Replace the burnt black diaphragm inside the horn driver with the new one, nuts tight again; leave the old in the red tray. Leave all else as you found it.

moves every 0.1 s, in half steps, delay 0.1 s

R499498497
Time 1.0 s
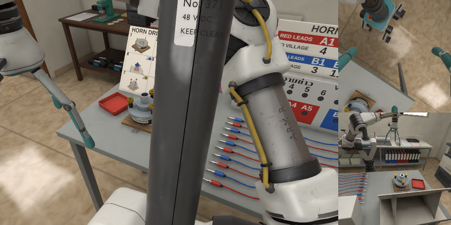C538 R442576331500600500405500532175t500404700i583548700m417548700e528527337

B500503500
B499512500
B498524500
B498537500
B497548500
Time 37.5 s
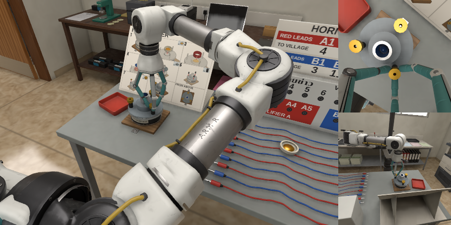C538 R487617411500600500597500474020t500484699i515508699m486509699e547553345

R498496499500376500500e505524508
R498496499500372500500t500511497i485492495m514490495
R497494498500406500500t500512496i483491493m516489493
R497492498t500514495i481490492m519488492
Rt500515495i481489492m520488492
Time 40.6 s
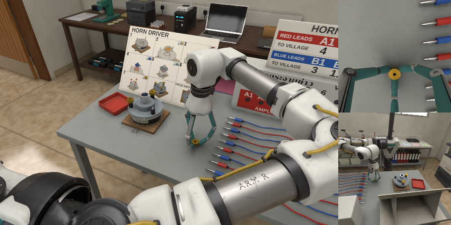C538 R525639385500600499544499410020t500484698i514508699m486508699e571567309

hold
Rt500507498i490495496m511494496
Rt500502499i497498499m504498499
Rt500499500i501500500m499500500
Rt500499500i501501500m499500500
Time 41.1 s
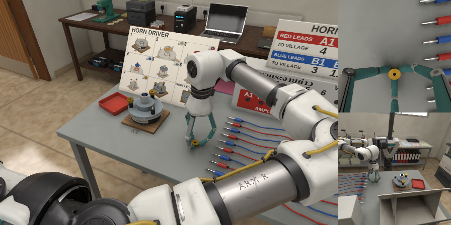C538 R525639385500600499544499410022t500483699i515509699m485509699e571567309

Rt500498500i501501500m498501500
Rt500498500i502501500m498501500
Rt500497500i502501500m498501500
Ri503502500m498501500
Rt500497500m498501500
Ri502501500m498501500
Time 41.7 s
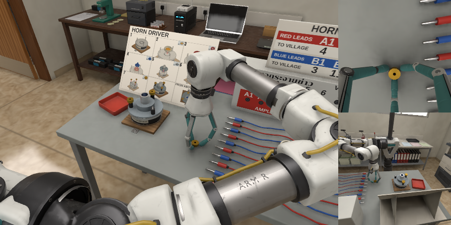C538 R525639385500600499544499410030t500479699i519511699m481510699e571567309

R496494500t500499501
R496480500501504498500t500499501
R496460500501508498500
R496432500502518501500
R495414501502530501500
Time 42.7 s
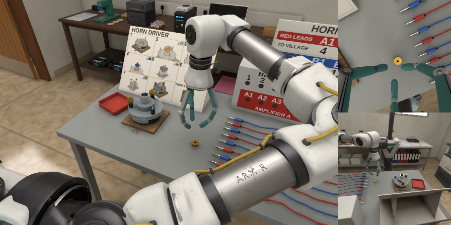C538 R522613387500600500511500401034t500477700i520512699m480511699e566555312

R449412528500544500500
R439422533500544500500
R431430538501544498500e451446552
R424442543500544500500
R420450546501542498500
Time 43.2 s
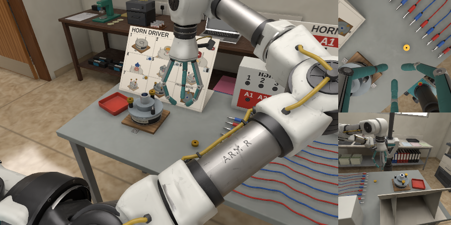C538 R507596396500600500474500403034t500477700i520512699m480511699e557544323

R414460547500542500500
R413470549500542500500
R410480551500544500500
R410486551500544500500e433472558
R410492551501544498500
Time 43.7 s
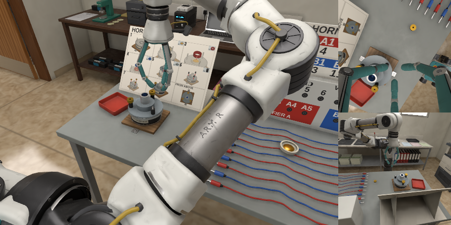C538 R489590407500600499445499417034t500477700i520512699m480511699e543536336

R410498551503544499500
R410510551502544501500
R413524549502544501500
R424544543502544501500
R432560537502542501500
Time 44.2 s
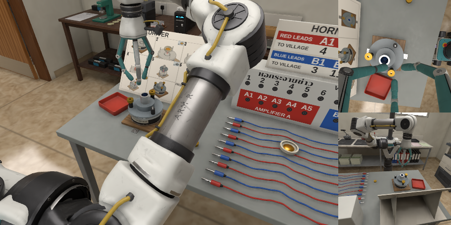C538 R472594417500600499423500436034t500477700i520512699m480511699e528533348

R450574526502542501500
R467582517500540500500
R482576508500532500500e497520517
R492562502500522500500e503518511
R497538498502512501500
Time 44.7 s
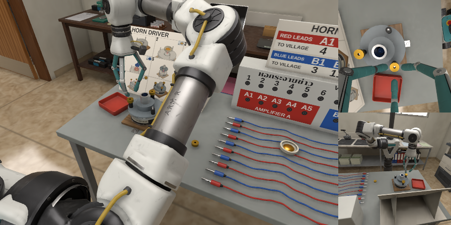C538 R465610421500600499409500459034t500477700i520512699m480511699e524537354

hold
hold
hold
hold
R498500499501542498500t500503500i498499500m502499500
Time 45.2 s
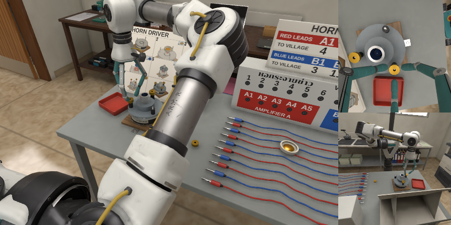C538 R465613421500600500408500461034t500477700i520512699m480511699e525538354

R498500499501584498500t500509500i493496500m507496500
R497502498500616500500t500502500i499499500m502499500
R497502498500622500500t500501500i498499500m502499500
R498504499500624500500t500504500i497498500m503499500
R497502498500618500500m504498500e483474490
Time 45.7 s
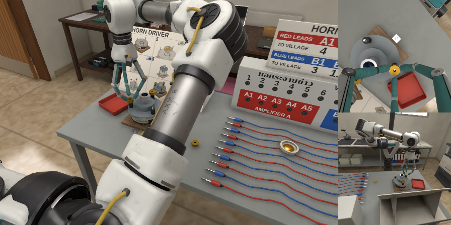C538 R466613421500600500406500534023t500483700i515509699m485509699e522534352

R497508498500584500500i496498500m504498500
R498512499500536500500
R498512499500468500500t500502500
R498506499500412500500t500501500
R498506499500374500500
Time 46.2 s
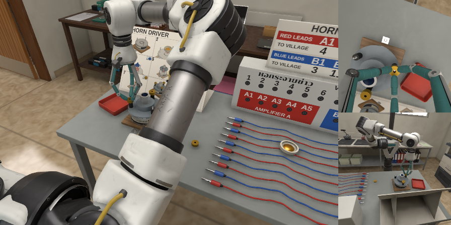C538 R465615421500600500413500549013t500488700i512507699m488506699e522533352

R498504499498360499500t500499500m501501501
R497504501498358499500m502500501
R497504501498358499500e513536517
R498504499500358500500
R499504497500356500500
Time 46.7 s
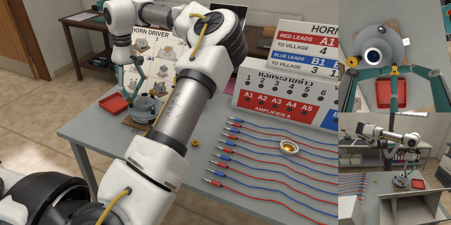C538 R465615421500600500413500451013t500487699i512507699m489505699e525540355

R499504497500356500500i499499500m501503500
R499504497498356499500
R499504497498356499500e508530514
R498504499498356499500m502503501
R498504499500358500500i500498501
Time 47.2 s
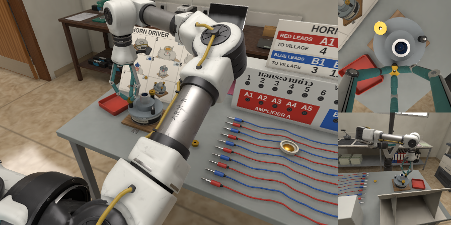C538 R465615421500600500510500401013t500487699i511507699m489506700e527546357

R498504499500358500500t500499501
R498504499500358500500
R498506499500356500500m502503500e507532511
R498506499500356500500
R498506499500356500500m501503500
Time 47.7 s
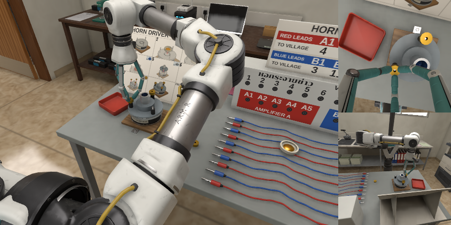C538 R465614421500600500591500458013t500487700i511508700m490507700e529551359

R498506499500356500500i500497500e507528509
R497506501500358500500
R497506501500358500500t500500499m500501500
R497506501500358500500i500496499
R498506499500356500500e506524506
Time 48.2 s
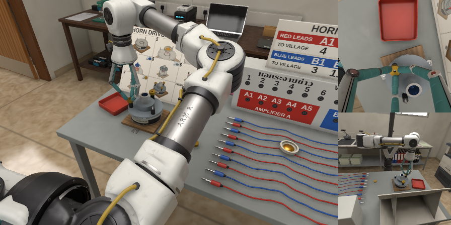C538 R466615421500600500587500549013t500487699i510508700m489508700e529556361

R497504498498356499500i500496500
R497504498498356499500i499497500m501499500
R497504498498356499500i499498500
R497504498497356501500m501498499
R497504498497364501500e505522503
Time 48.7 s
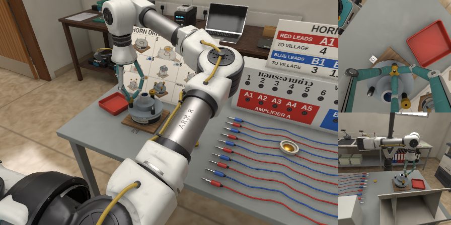C538 R465615421500600500501500600013t500487699i510508699m488507699e530560362

R497504498498404499500
R499504497500448500500i500498500m502499500
hold
R499504497
hold
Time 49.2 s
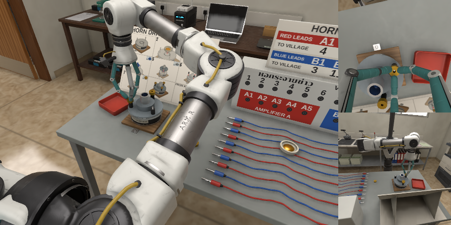C538 R465615421500600500460500592013t500487699i510508699m488506699e530561362

hold
R499498497
R499492497498506499500
R498490499498546499500
R497490498500590500500
R497494498500624500500i501500500m500501500
R497498498500614500500m499500500e500488496
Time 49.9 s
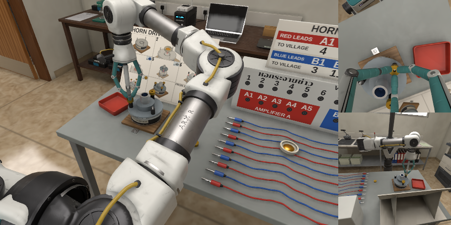C538 R465613421500600500501500600012t500487699i510506699m490506699e529559362

R498498499500574500500
hold
hold
hold
R498498499500510500500
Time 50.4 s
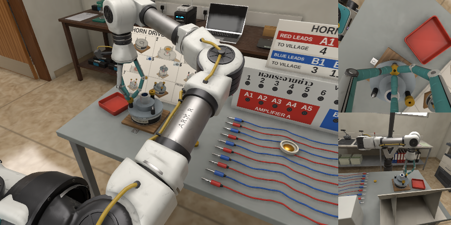C538 R465613421500600500533500595013t500487699i511506699m489506699e529558362

R497498498500526500500
R497498498500564500500
R497498498501602498500
R498498499501628498500
R498498499501638498500e500484493
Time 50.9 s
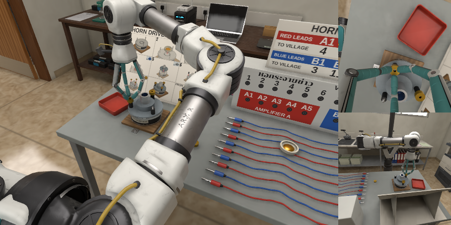C538 R465613421500600500575500566013t500487699i511506699m489506699e529556361

R498498499500640500500
R498498499500640500500
R497498498500640500500e498480492
R498498499500640500500
R497498498500640500500
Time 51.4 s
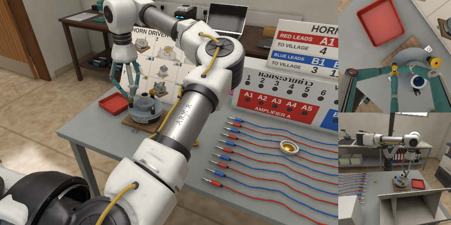C538 R466613421500600499595500469013t500487699i511506699m489506699e529551359

R497498498501640498500
R498500499501640498500
R497498498501640498500
R497498498500642500500e494474490
R497498498500642500500
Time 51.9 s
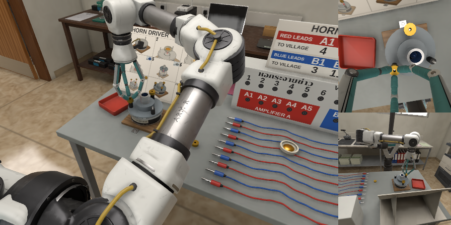C538 R465613421500600500521500402013t500487699i511506699m489506699e528547358

R497498501500642500500
R498498499500640500500
R498498499500640500500
R498498499501640498500e490474489
R497496498501640498500
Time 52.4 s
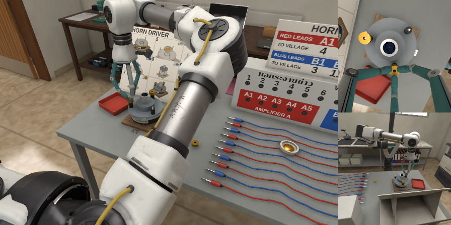C538 R465614421500600500426500433013t500487699i511506699m489506699e526541355

R497496498500640500500
R498498499500640500500e484470488
R498500499500640500500
R498498499500640500500
R497498498500632500500
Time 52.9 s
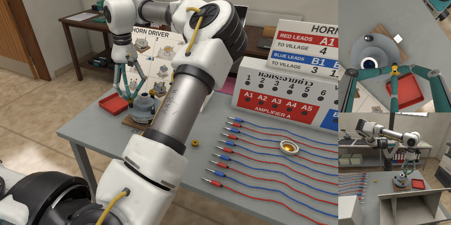C538 R465614421500600500405500530013t500487699i511506699m489506699e522533352

R498504499500594500500
R498510499500542500500
R498510499500470500500
R498506499500412500500
R498506499500374500500
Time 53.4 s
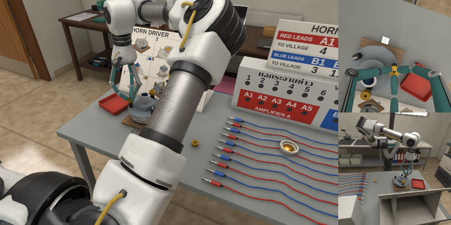C538 R465614421500600500413500549013t500487699i509507698m488506699e522533352

R498504499500362500500m501501500e519540518
R499504497500358500500t500500501i501499501
R498504499501356498500m502502501
R498504499501356498500e515534514
R498504499501356498500i502499501
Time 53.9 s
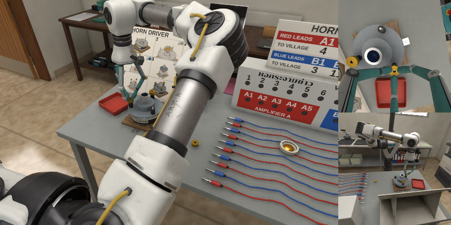C538 R465614421500600500413500451013t500487700i511507700m489506700e525540355

R498504499498358499500m501502500
R498506499498356499500
R498506499498356499500i501498500m501502500
R498504499500356500500e509530512
R498504499500358500500
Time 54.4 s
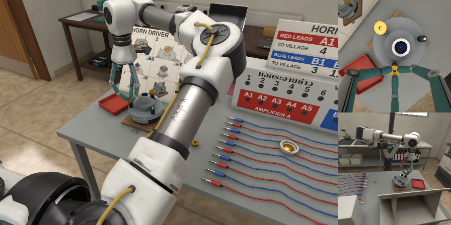C538 R465614421500600500499500400013t500488700i511507700m490507699e527546357

R498504499500358500500
R498504499500356500500t500499500
R497504501500356500500
R498504499500356500500i501497500m500499500e507526509
R497504501500358500500
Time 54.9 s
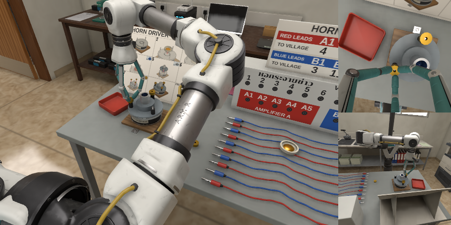C538 R465614421500600500591500458013t500488699i511508699m490507699e529551359

R497504501500356500500m499499501
R497504501500356500500t500499501i501496501
R497504501500356500500
R498504499500358500500
R497506498500358500500t500499500i501496500e505524508
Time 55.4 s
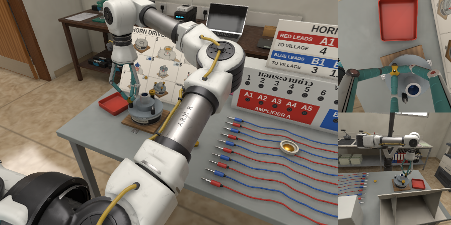C538 R466614421500600500587500549013t500487700i511507700m488506700e529556361

R497506498500356500500m501500500
R497506498498356499500
R497506498498356499500
R497506498498356499500i501496499m501501499e500520507
R497506498498364499500
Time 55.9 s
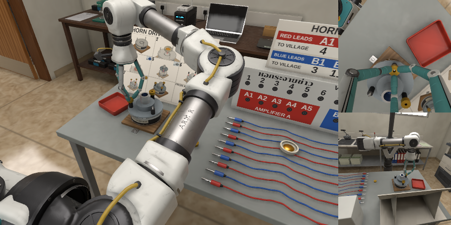C538 R466614421500600501502499600014t500487700i511507700m488506700e530559362

R497504498498404499500
R497504498500448500500m501501500
Ri500497500
R499504497500494500500m502501500
Ri499500500
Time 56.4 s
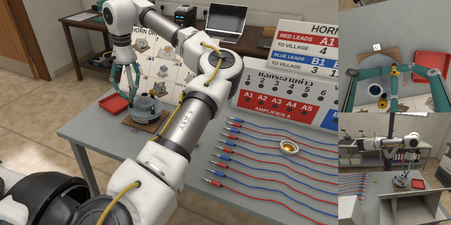C538 R465614421500600501460499592014t500487699i512504699m488507699e530560362

hold
R498498499i498501500m503500500
R498492499500506500500
R498490499500546500500i498501500
R498490499500590500500t500501500i498501500m503500500
R498494499500624500500i499501500m501499500
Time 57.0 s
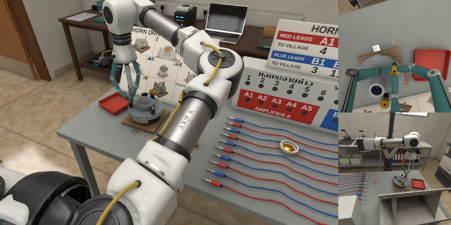C538 R465613421500600500491500600012t500487700i511506699m491507700e530559362

R498498499500636500500i500501500m499500500e498484496
R498498499500640500500
R498498499500640500500
R497498498500640500500
R498498499500640500500
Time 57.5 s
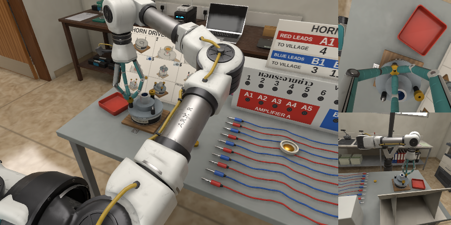C538 R465613421500600500574500567012t500487700i511506700m489507700e529556361

R497498498500642500500e501482491
R498498496500642500500
R497498498501642498500
R498498499501640498500
R498498499500640500500
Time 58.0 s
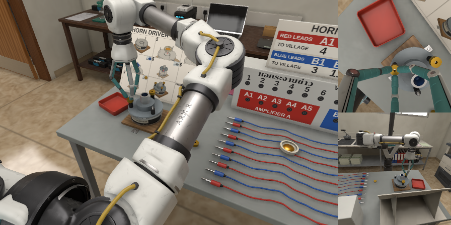C538 R465613421500600500595500469012t500487700i511506700m489507700e529551359

R498498499500640500500e497482494
R497498498500640500500
R497498498501640498500
R497498498501640498500e493474491
R498498499500640500500
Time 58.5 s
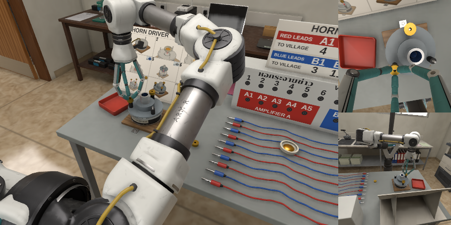C538 R465613421500600500521500402012t500487700i511506700m489507700e528547357

R498498499500640500500
R498500499500640500500
R497498501500642500500e491472488
R497498498500642500500
R497496498501640498500
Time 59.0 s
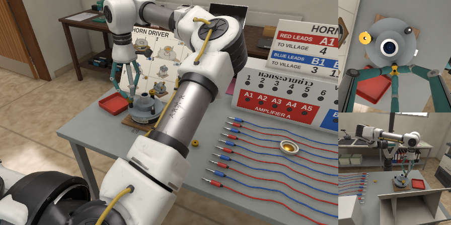C538 R465613421500600500426500433012t500487700i511506700m489507700e526540355

R498498499501640498500
R498498499500640500500
R498498499500640500500
R497498498500640500500e481470489
R497498498500632500500
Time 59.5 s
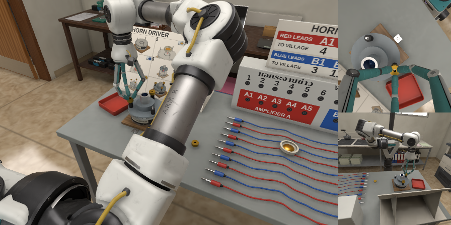C538 R466613421500600500405500530012t500487700i511506700m489507700e522534352

R497504498500594500500
R498510499500542500500
R500512500500470500500
R498506499500412500500
R499506497500374500500m499501501
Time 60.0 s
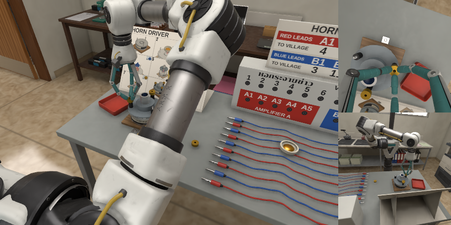C538 R465614421500600500413500549012t500488700i511507700m489505699e521532352

R498506499500360500500m499502501
R498506499500358500500t500499500e520536514
R498506499498358499500
R498504499498358499500m499503502
R498504499498356499500
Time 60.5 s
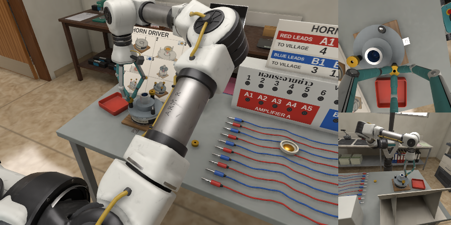C538 R465614421500600500413500451012t500487699i511507700m489504698e525539355

R498504499500356500500m499504502
R498506499501356498500i499499500
R499506497501356498500i499498500m498505503e511532516
R498506499501356498500
R498506499498356499500m497506502
